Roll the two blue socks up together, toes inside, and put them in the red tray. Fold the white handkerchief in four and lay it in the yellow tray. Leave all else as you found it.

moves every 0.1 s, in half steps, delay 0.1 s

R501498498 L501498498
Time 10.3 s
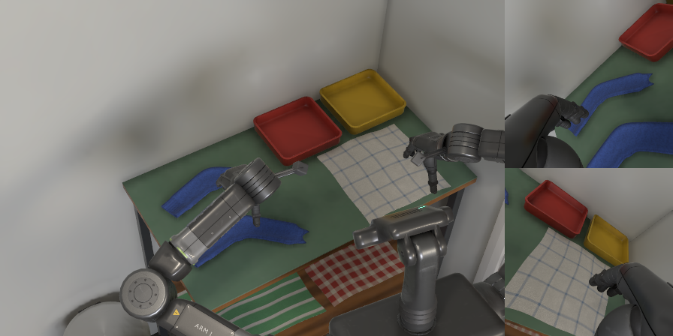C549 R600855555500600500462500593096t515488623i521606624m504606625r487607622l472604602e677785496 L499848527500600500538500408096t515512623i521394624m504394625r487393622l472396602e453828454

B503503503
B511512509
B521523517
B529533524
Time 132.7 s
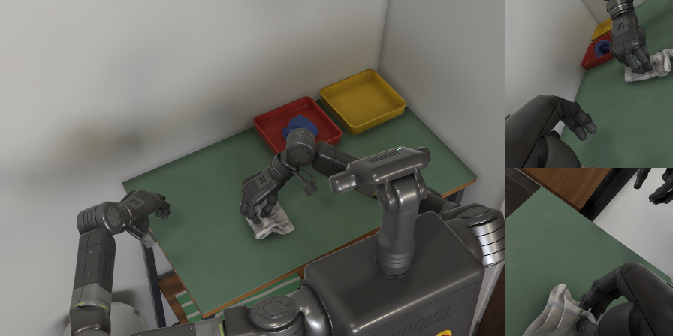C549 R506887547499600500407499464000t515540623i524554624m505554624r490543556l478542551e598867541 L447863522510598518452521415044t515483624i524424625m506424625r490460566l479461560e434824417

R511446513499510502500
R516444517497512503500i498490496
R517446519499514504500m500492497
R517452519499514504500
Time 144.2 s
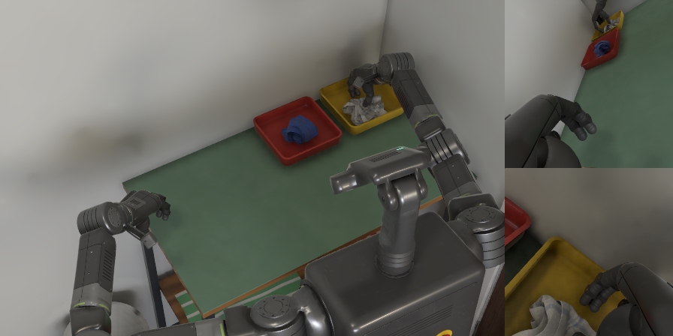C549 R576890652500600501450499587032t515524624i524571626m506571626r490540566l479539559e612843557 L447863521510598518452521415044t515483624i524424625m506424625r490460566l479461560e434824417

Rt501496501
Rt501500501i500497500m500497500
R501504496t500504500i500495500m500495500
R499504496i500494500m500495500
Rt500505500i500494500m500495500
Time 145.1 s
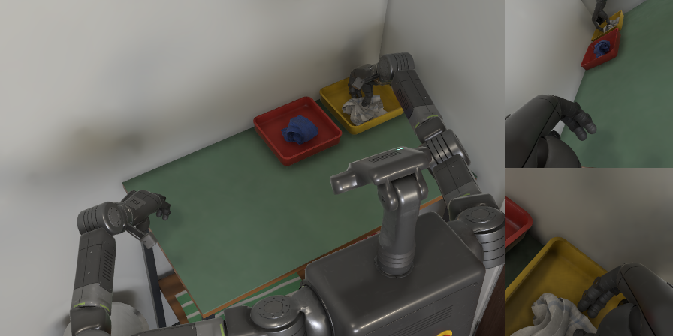C549 R576890651500600501450499587018t514529624i524562626m506562626r490540566l479539559e612843557 L447863521510598518452521415044t515483624i524424625m506424625r490460566l479461560e434824417

Rt501502500i500499500m500499500r499500500
R502504499t501503499i500498499m500498499
Rt501509498i499496499m500496499r500501498l500500498
R504504499t500501500i500501500m500501500r500501500l501500500
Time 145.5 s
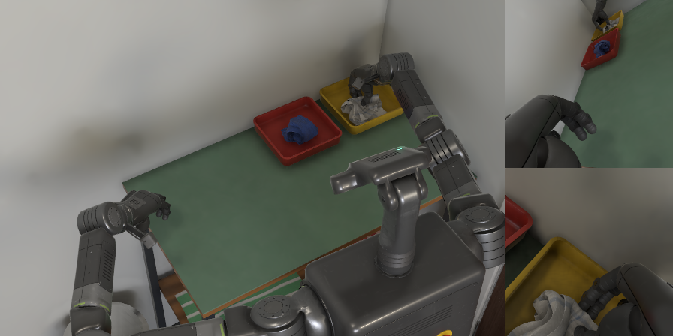C549 R576890651500600500450499587012t515533624i524559625m506560625r490540566l479539559e612843557 L447863521510598518452521415044t515483624i524424625m506424625r490460566l479461560e434824417

Rm500502501r500500501l500500501
R504502499t500495502
hold
Rt499495502
hold
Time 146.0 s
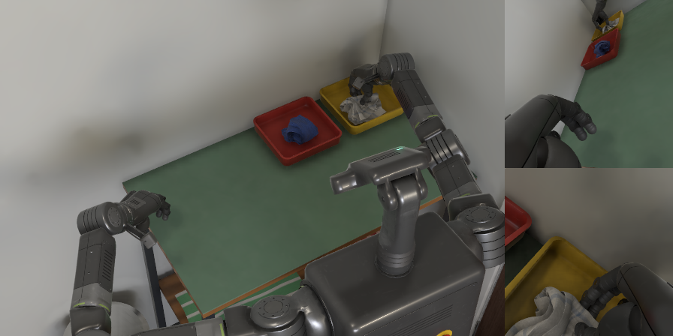C549 R576890651500600501450499587010t516535624i524560625m506561626r490540566l478539560e612843557 L447863521510598518452521415044t515483624i524424625m506424625r490460566l479461560e434824417

Rt499500501i500498500m500497500
R501504496t500504500i500496500m500495500
Rt500505500i500496500m500494500
Rt500505500i500495500m500494500
Rt500505500i500495500m500494500
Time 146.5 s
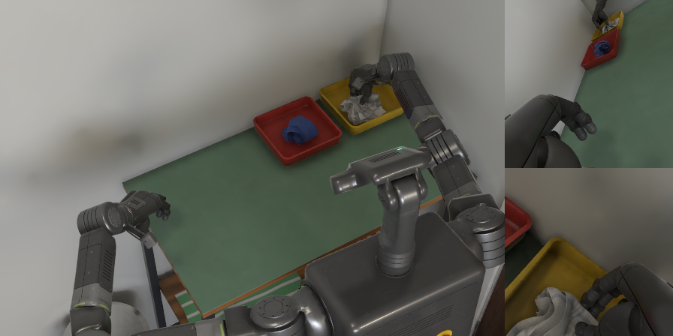C549 R576890651500600501450499587004t515538625i524557625m506557626r490540566l478539560e612843557 L447863521510598518452521415044t515483624i524424625m506424625r490460566l479461560e434824417

Rt500506500i500495500m500494500
Rt500505500i500494500m500493499
Rt500502499i500493499
Rt500506498i499496499m500496498
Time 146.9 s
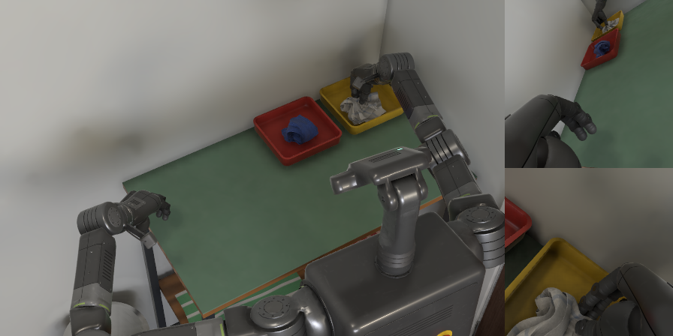C549 R576890651500600501450499587000t515539626i524554626m506553627r490540566l478539560e612843557 L447863521510598518452521415044t515483624i524424625m506424625r490460566l479461560e434824417

R502502499504500501500t501515496i498494498m499492496r500500499l501500499
R502494499507500504500t502523492i497492496m499489494r500500497l501500497
R502484501512500508500t503528490i497490496m498487493
R501474504520500512500r500500497l501500497
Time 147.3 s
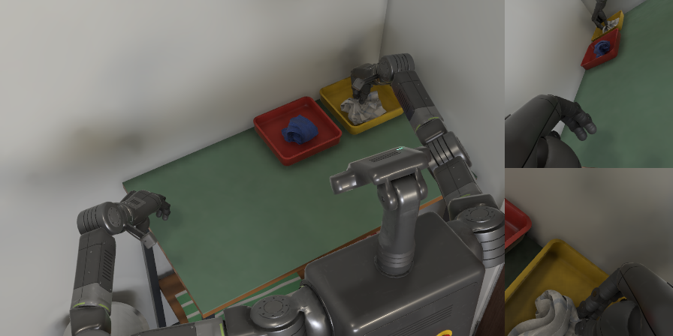C549 R576889651498600503450496587000t515538626i524551626m507552627r490540565l479539559e614845556 L447863522510598518452521415044t515483624i524424625m506424625r490460566l479461560e434824417

R500472508525500515500i497490496r500500497l501500497
R498474508527500516500r500500497
R495480509527500516500r500500497l500500498
R495486511529500516500r500501497l500500498
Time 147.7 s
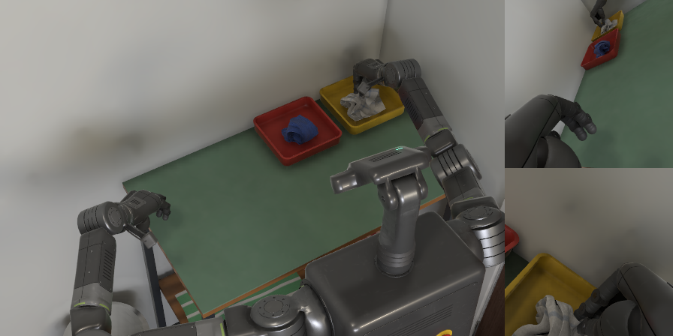C549 R575884654489597520451477584000t513540626i524548625m501550626r490540561l479539555e620853552 L447862521510598518452521415044t515483624i524424625m506424625r490460566l479461560e434824417

R495490511527500516500l500500498
R495492509525500515500r500501498l500501498
R496494507520500512500r500501498
R499496504512500508500l500501499
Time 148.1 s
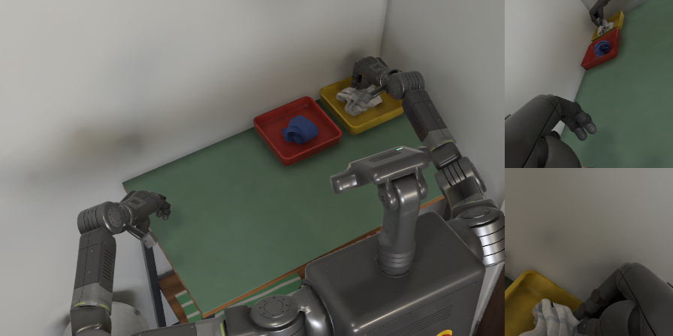C549 R573882657478590538455456578000t513540626i524548625m501550626r490541558l479540553e623859548 L447862522510598518452521415044t515483624i524424625m506424625r490460566l479461560e434824417

Rr500501499l500501499
hold
Rr499501499l500501499
Rr499501499
hold
R504502495
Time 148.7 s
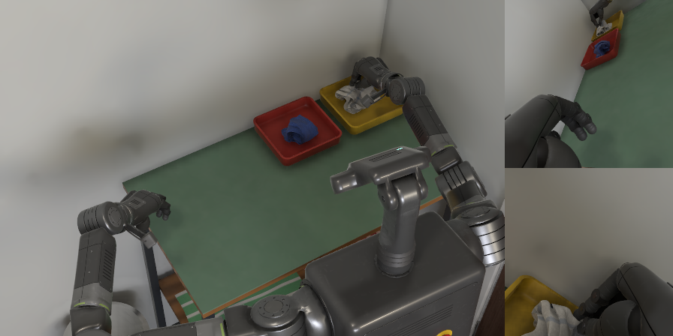C549 R573881658475587543457450575000t513540626i524548625m501550626r490542556l478542551e624860547 L447863522510598518452521415044t515483624i524424625m506424625r490460566l479461560e434824417

R507506491r500501500
R510512486
R512516480498500499500
R515518477495500496500
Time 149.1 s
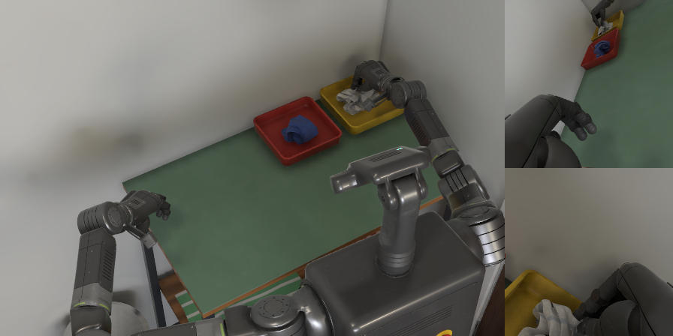C549 R574883656475587543457450575000t513540626i524548625m501550626r490543556l478542551e625862546 L447863522510598518452521415044t515483624i524424625m506424625r490460566l479461560e434824417

R515518475491500495500
R515518475488500492500
R513514477484500491500
R511508484480500488500
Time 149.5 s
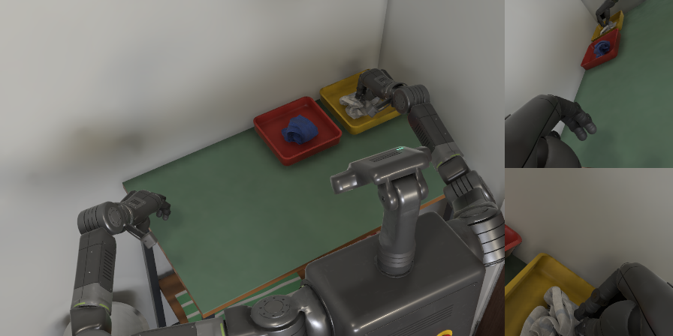C549 R577888651480591536455458579000t513540626i524548625m501550626r490543556l478542551e628865544 L447862521510598518452521415044t515483624i524424625m506424625r490460566l479461560e434824417

R507504491478500488500
R501502496477500487500
R498502499477500487500
R499500502477500487500
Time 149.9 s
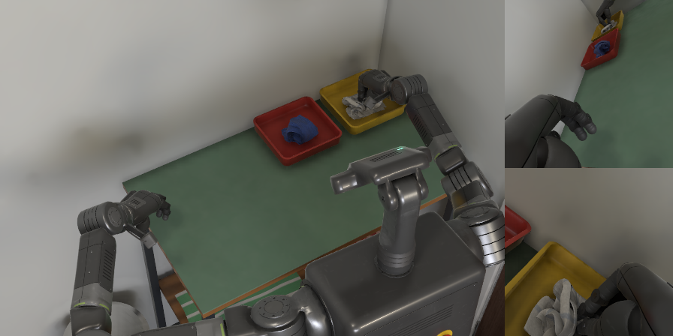C549 R578889649488597521452476584000t513540626i524548625m501550626r490543556l478542551e627860547 L447863521510598518452521415044t515483624i524424625m506424625r490460566l479461560e434824417

R499500502478500488500
R500500500484500489500
R500500500489500493500
hold
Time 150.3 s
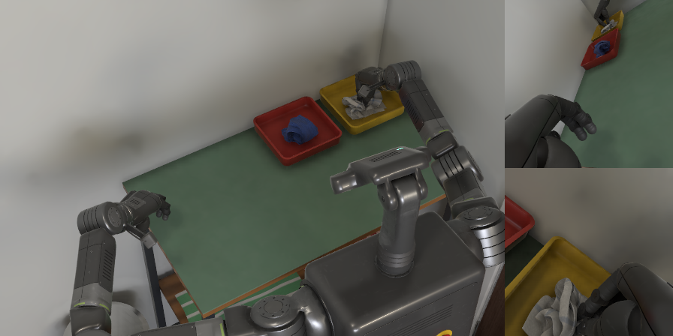C549 R578889649496600507451492587000t513540626i524548625m501550626r490543556l478542551e620852553 L447863522510598518452521415044t515483624i524424625m506424625r490460566l479461560e434824417

hold
Ri497492496
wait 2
R502502501498500499500
R499502504496500499500
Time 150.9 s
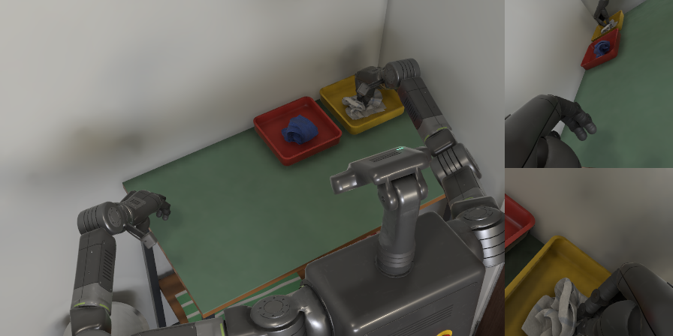C549 R578889649497600506450493587000t513540626i525548625m501550626r490543556l478542551e620851553 L447863521510598518452521415044t515483624i524424625m506424625r490460566l479461560e434824417

R495504511494500498500
R494504515
R493502519499500498500
R491502518499500498500
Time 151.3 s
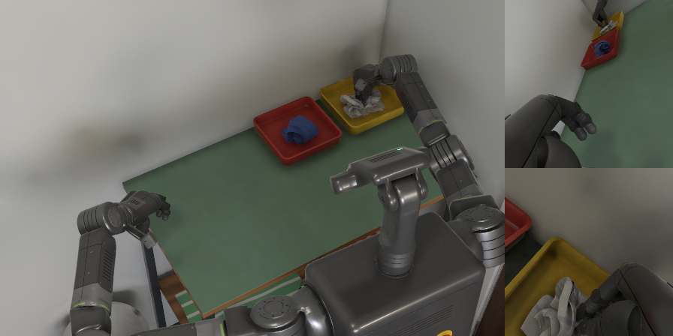C549 R577889651498600503450497587000t513540626i525548625m502549626r490543556l478542551e615846555 L447863521510598518452521415044t515483624i524424625m506424625r490460566l479461560e434824417

R491502518
R491502516
R495502511500500500500
Re454424510
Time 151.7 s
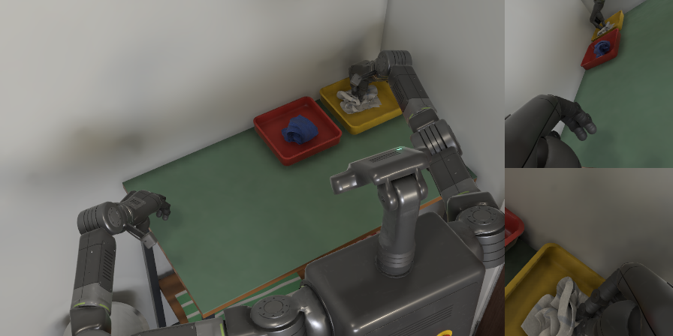C549 R575889655499600502450498587000t513540626i525548625m502549626r490543556l478542551e607836558 L447863521510598518452521415044t515483624i524424625m506424625r490460566l479461560e434824417

R498502499
hold
hold
hold
R504502499i497494497
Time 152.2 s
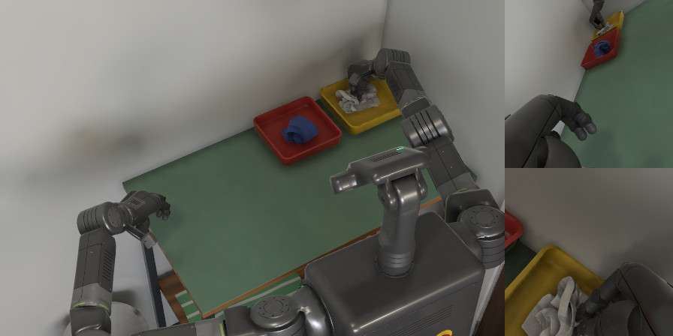C549 R574889655499600501450498587000t513540626i525548625m502549626r490543556l478542551e601826560 L447863521510598518452521415044t515483624i524424625m506424625r490460566l479461560e434824417

R504504499t503512495i499503500m504499497r500499502l500499501e516532500
R507506498t502488500i501519502m504515500r500499503l501498505e530554496
R508506494t502473499i502531501m502528500r500498508l500499506e533556495
R506504493t501468499i501532499m502532500r500498507l501499507e524540494
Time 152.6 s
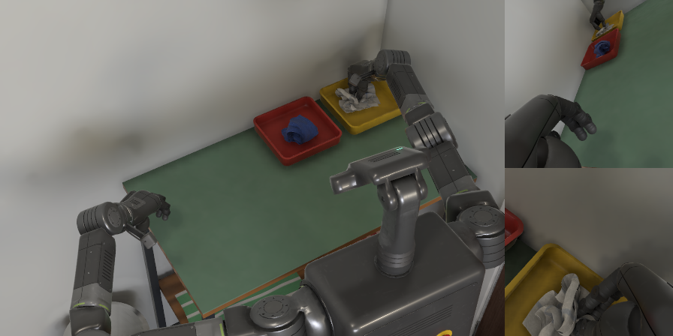C549 R574890655499600502450498587004t515537625i525557627m505557625r490542559l478540554e604831559 L447863521510598518452521415044t515483624i524424625m506424625r490460566l479461560e434824417

R506504493t500471498i498526497m502527499e516526496
R504502495t500478497i496516496m502517497r500500502l501499503e511518497
R504500495t500485497i498503499m502511498r500500502
R503500497t500496499i500498501m501505499r500500501
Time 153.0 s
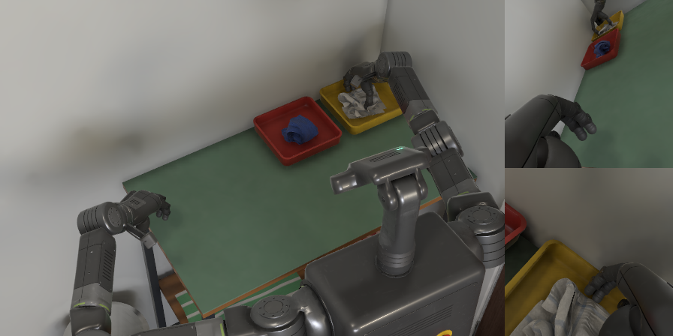C549 R575890654500600501450499587068t515504623i523589623m507586624r490540565l479539559e608838558 L447863521510598518452521415044t515483624i524424625m506424625r490460566l479461560e434824417

R503498497t500512502i501493502m499496501r500500499l500500499
Rt501522502i500491501m499490501r500500497l500500497
R504498495t501527500i500489500m499487500r500500497l501500497
R505500495t501520498r500500497l501501497
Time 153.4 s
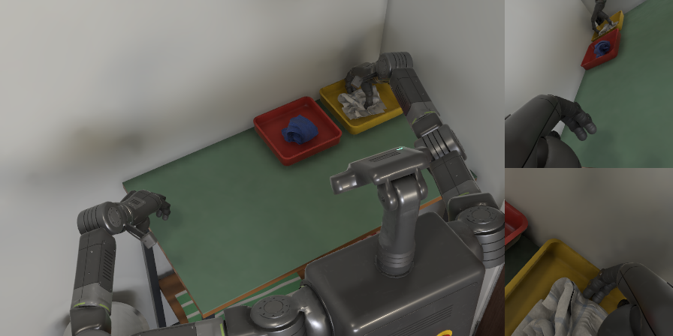C549 R575890653500600501450499587051t515515624i523580625m506582624r490540564l478539558e610840558 L447862521510598518452521415044t515483624i524424625m506424625r490460566l479461560e434824417

R505502495i500493499m500493499r500500497l501501497
R505500497t500503500i500494500m500494500r500500497
R504498495t500498501i500497500r500500497l500500498
R504498495i500498500m500498501r500501497l500500498
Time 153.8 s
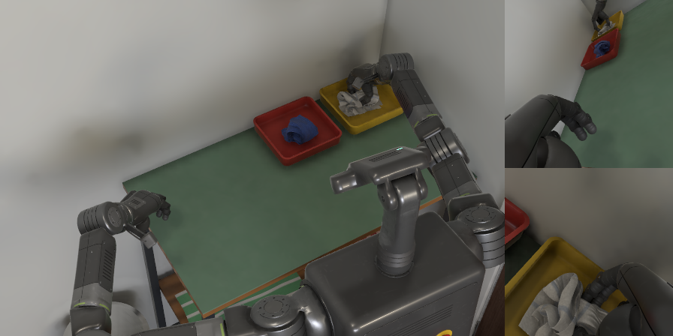C549 R576890652499600501450498587027t516530622i523571625m506572624r490540560l479540555e612842557 L447863521510598518452521415044t515483624i524424625m506424625r490460566l479461560e434824417

R504500495m500498501r500501498l500501498
R505500495t500497501m500499501r500501500l500501500
R505500495r500501502l500500502
R504500495t499496501r500500503
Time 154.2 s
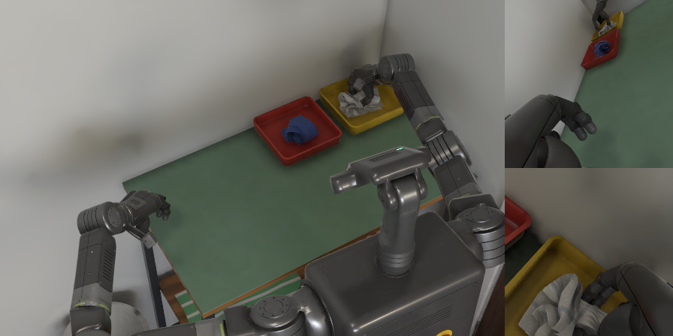C549 R577890651499600502450498587027t516528623i523570625m506570625r490541559l478541554e613844556 L447863521510598518452521415044t515483624i524424625m506424625r490460566l479461560e434824417

R504500495r500500503l501499503
Rr500499503
hold
Rl500500501
Rr500500501l500500501
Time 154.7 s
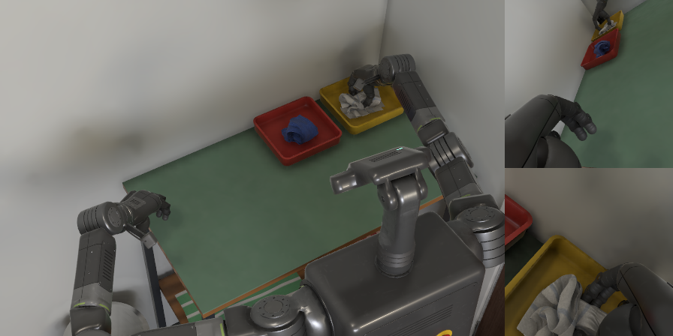C549 R577890651499600502450498587028t515527623i523570625m506570625r490540563l479540557e614845556 L447863521510598518452521415044t515483624i524424625m506424625r490460566l479461560e434824417

Ri501500501
Rt500497501r500500501l500500501
R502498499
R502492499t500498501i500499500
R502482499
R502462499m500499500r500500501
R505446497t500501500i500499500
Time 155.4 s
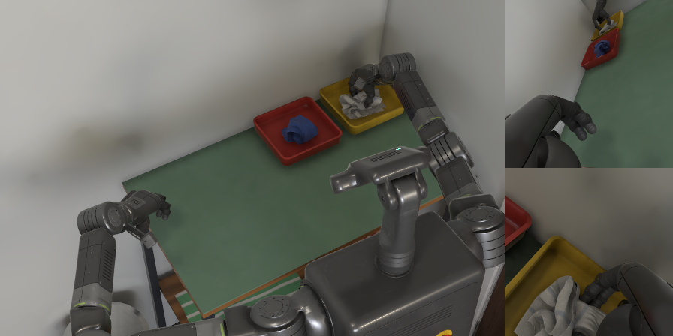C549 R577889651499600501450498587030t515525624i524570626m506570625r490540564l479540558e615845556 L447863522510598518452521415044t515483624i524424625m506424625r490460566l479461560e434824417

R508434494503500503500
R513432491
R513446491503500503500t500495500i500505500m500505500r500500501l500500501
R508462494t500489500i500511500m500510500
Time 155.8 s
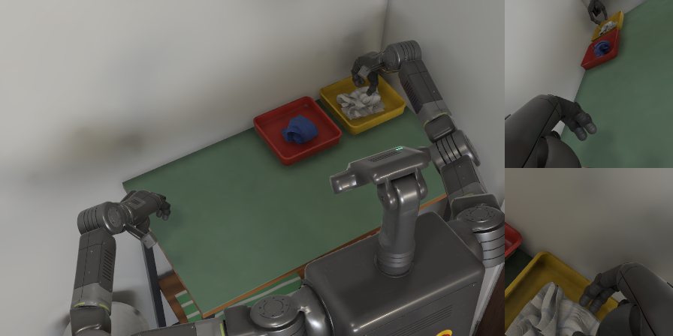C549 R578876650498600503450496587029t515525624i524569626m506569625r490540565l479540558e619843557 L447862521510598518452521415044t515483624i524424625m506424625r490460566l479461560e434824417

R505482495t500486500i500513500m500513500
R502492499l500499501
hold
hold
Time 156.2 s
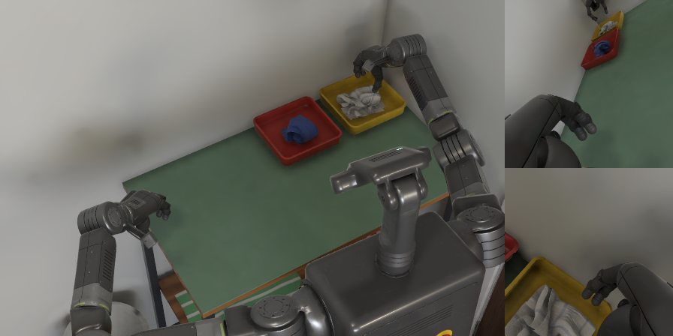C549 R579871649497600504450495587055t515512625i524582626m506582625r490540566l478539559e620843557 L447863522510598518452521415044t515483624i524424625m506424625r490460566l479461560e434824417

R498506501502502501500t500505500i500497500m500497500
R495516505502506501500i500495500m500495500
R493532511502510501500m500495500
R490542514504512501500t500504500i500498500m500499500
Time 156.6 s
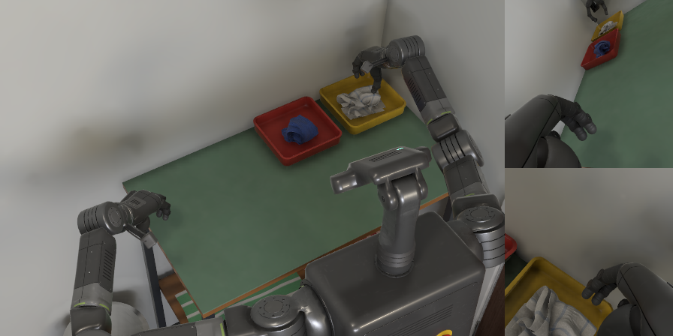C549 R579873650497600505452495588051t515514625i524580626m506580625r490540566l478539560e620843556 L447862521510598518452521415044t515483624i524424625m506424625r490460566l479461560e434824417

R490548514504514501500t501510498i499496499m500496499r500500498l501501498
R492544514504512501500t500501500i500498500m500499500r499500500l501500500
R495536509504508501500t500497500i500501500r500500501
R499528504i500502501l500500501
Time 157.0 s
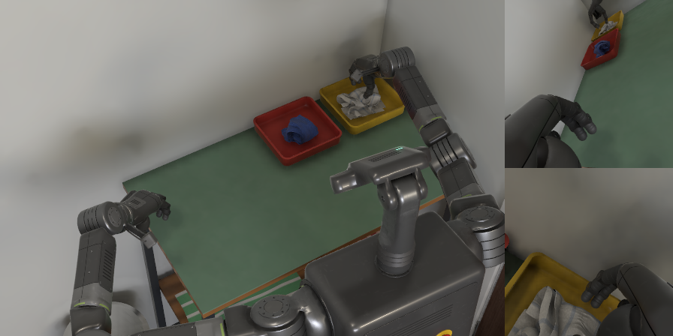C549 R576883654497600507460492591040t516521624i523576625m506577625r490540565l479539559e615846556 L447863522510598518452521415044t515483624i524424625m506424625r490460566l479461560e434824417

R500524500i500501500
R501518498
R502514499
R502508499
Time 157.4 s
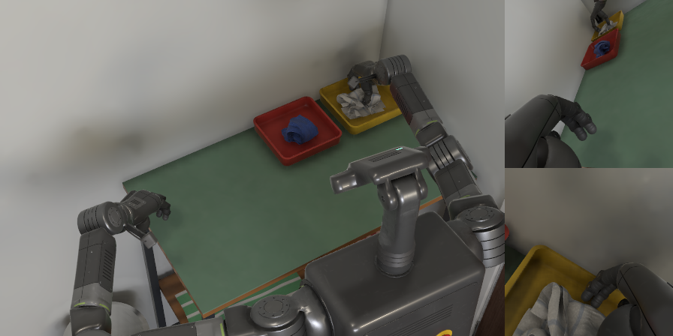C549 R576889654497600508462491592046t515516624i524577626m506577625r490540566l479539560e614847555 L447862521510598518452521415044t515483624i524424625m506424625r490460566l479461560e434824417

hold
R502504499
hold
hold
R503504497498502499500t500506500i500494500m500495500
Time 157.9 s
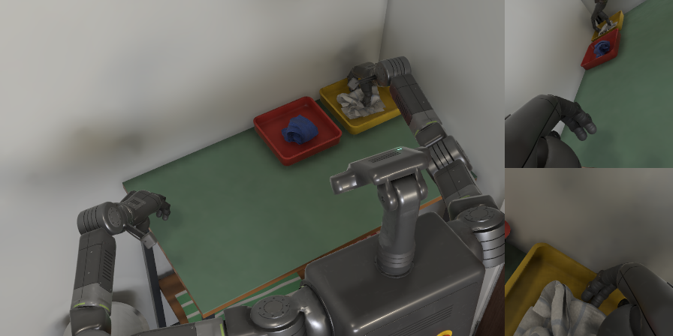C549 R576890654497600508462491592046t515516624i524577625m506577625r490540566l479539560e614847555 L447863521510598518452521415044t515483624i524424625m506424625r490460566l479461560e434824417

R503504497496502499500t500511500i500489500m500489500
R504504495496500499500t500504500i500498500m500498500
R504504495t501518496i499492498m500492497r500500498l500500498
R504504495t503532489i498485495m499485494r500500497
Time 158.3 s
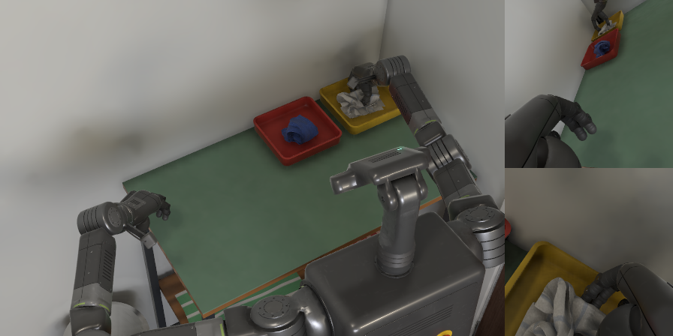C549 R576890654498600506462494592032t515523624i524571625m506571625r490540566l479539560e613846556 L447863521510598518452521415044t515483624i524424625m506424625r490460566l479461560e434824417

R504502493t505539483i498479493m499480492l501500497
R506498493i498484495m499485495r500500497
R506498493t502518492i499488497m500490497r500500497l501501497
R504498493t501513495i499490498m500493499
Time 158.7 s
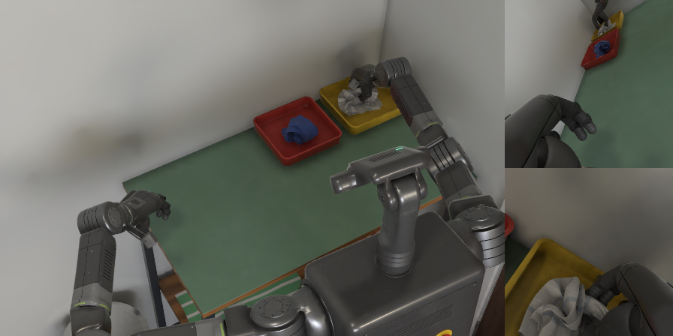C549 R577890653498600506462494592001t517544619i522561623m505559621r491540562l479539556e615848555 L447863522510598518452521415044t515483624i524424625m506424625r490460566l479461560e434824417

R504500493t500508498i500492499m501495500r499500497l500500498
R504500495t500504500i500494499m500497500l500500498
R502500494t499501500i500495499m500498500r500501497l500500498
Rt499500501i500497500m500499500r500501497l500501498
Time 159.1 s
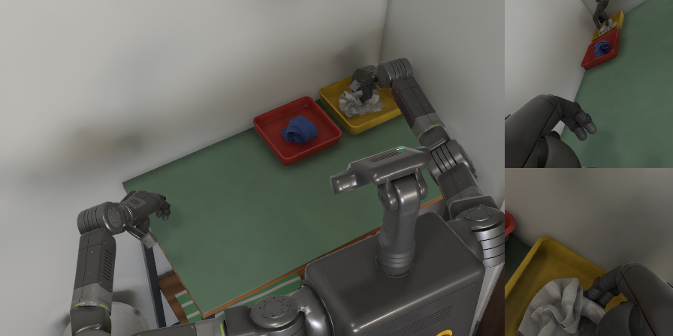C549 R577890652498600506462494592002t517542621i523559624m506558623r490540559l479540554e616849554 L447863521510598518452521415044t515483624i524424625m506424625r490460566l479461560e434824417

Rt499498501i500498500m500500501
Rt499497501i500500501r500502499l500501499
Rt499497501r500501501l500500501
Rt499497501r500500503l500500502
Rt499497502m500500501r500499503l501499503
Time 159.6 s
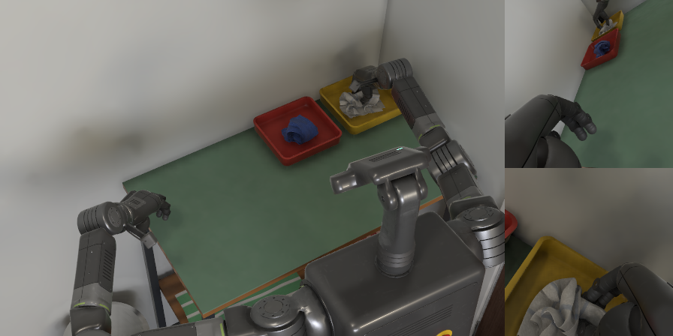C549 R577890651498600506462494592005t516539622i524559625m506558624r490542558l478541552e616850554 L447863521510598518452521415044t515483624i524424625m506424625r490460566l479461560e434824417

Rr500499503l501499503
Rt500497501r500499503
R502500499t500498501i500499500l500500502
R502500499498500499500t500497501i500501500m500501500r500500502
R502500499496500499500t499490501i500508500m501508500r500500502l500500502
